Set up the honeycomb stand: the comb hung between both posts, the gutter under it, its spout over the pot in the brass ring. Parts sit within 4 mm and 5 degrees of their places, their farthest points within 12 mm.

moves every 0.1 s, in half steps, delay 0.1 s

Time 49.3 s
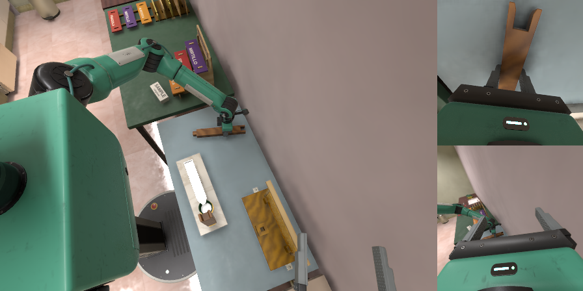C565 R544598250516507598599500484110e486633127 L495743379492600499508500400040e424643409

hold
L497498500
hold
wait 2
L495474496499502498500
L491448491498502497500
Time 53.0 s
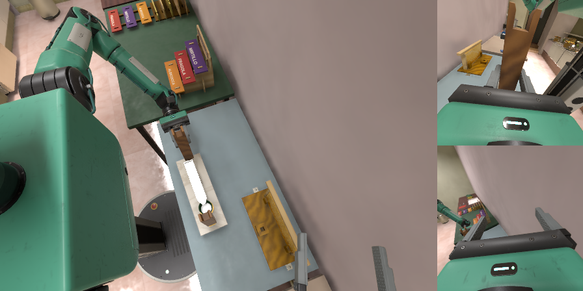C565 R544598250516507598599500484110e486633127 L455684333538508408407499462040e372619417

L495530496
hold
hold
hold
L497510502502500499500
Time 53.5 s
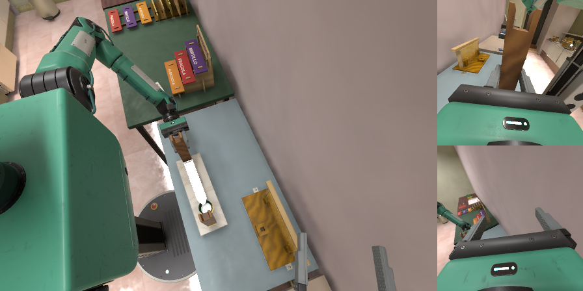C565 R544598250516507598599500484110e486633127 L453691331537508407407499463040e372625416

L497522507504498499500
L498522504
L498518501e508512497
L499518498
L499520498
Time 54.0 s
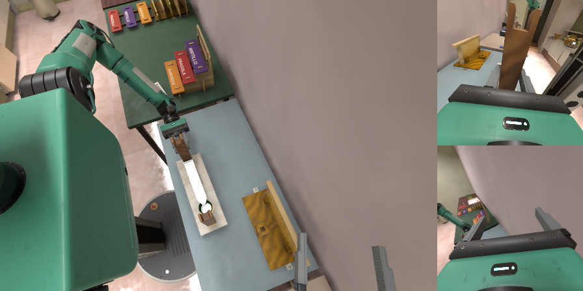C565 R544598250516507598599500484110e486633127 L453696332538509408407500462040e372627415

L497526500
L497532500
L497530500
L499522498
hold
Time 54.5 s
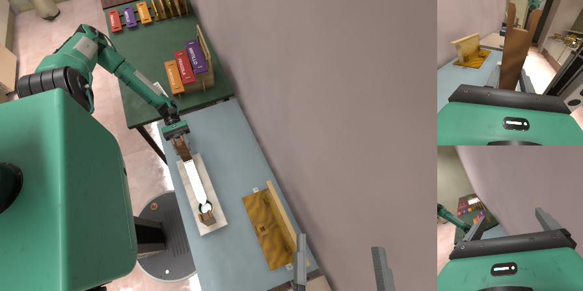C565 R544598249516507598599500484110e486633127 L453699332538509408407501462040e373630414

hold
L497522500
L497530500
L499528498
L497522500
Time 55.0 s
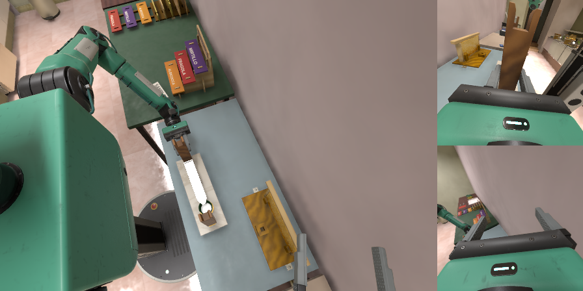C565 R544598249516507598599500484110e486633127 L453700332537509408407500462040e373632413

L497516500
L497506500
L497500500
L496496501
L496494501
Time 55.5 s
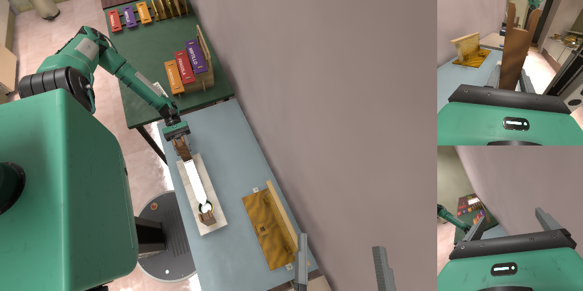C565 R544598250516507598599500484110e486634127 L453700332538508408407500462040e373631413

hold
hold
hold
L497494502503500500523
hold
hold
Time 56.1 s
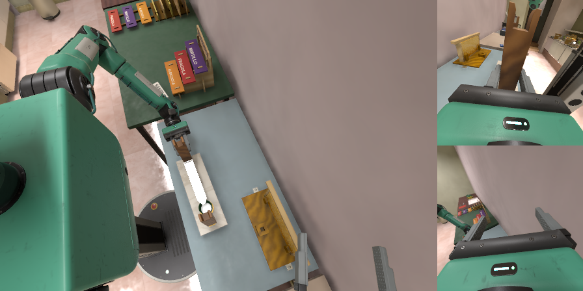C565 R544598250516507598599500484110e486633127 L453700332538509408408501462042e372631413

L497500500
hold
hold
hold
hold
R500530503494496499460 L488494525
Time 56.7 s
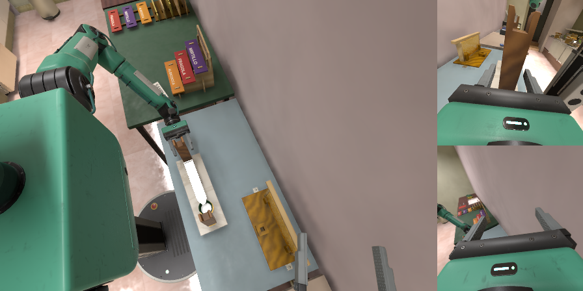C565 R544598250516507598599500484110e486633127 L453700332538510408407501462063e372630414

R504562509487492499460 L478488555
R508582514483490497460 L470482572
R508594514480488497460 L467476582
R508604514477486499500 L465468586
R509608513477486499500 L465462586
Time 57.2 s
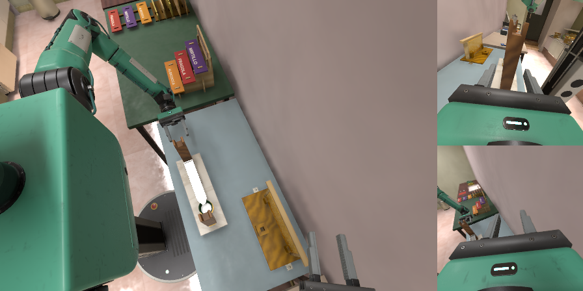C565 R546618253508521598600496493044e487638130 L447695350538510408408501462063e370619417

R509606513479486498500 L470458575
R508606511476486497500 L476456563
R508606511476486497500 L481462550
R509608513476486497500 L483468539
R509608513477486499500 L489482520
